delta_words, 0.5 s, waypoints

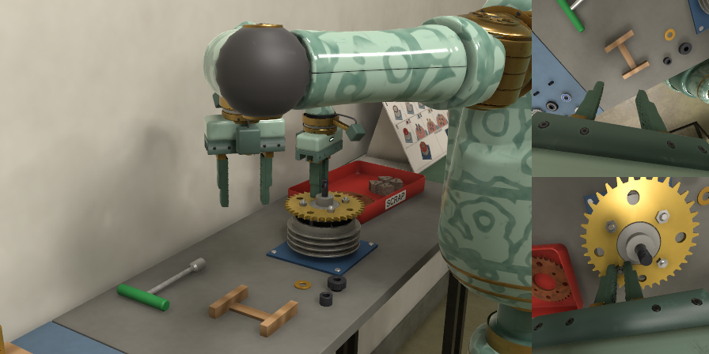R 104 450 1261, 0 100 0, -51 0 -86, 12. L -30 350 953, 0 100 -1, 98 0 19, 49. Base. Camera 1402, 0 32 95, 100 0 0

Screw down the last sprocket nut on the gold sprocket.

R left 1 cw 63 close 3 L right 0 B500500500
